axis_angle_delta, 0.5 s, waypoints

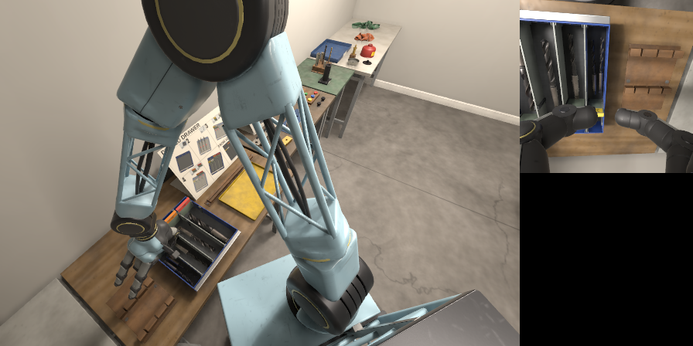R 355 393 216, 3 12 -99, -59 80 8, 20, tips 0 -23 158, 30 124 157, 0 21 160, -30 125 157. Camera 11 176 942, 59 -23 -78, -36 -93 0

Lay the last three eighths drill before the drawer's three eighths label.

done
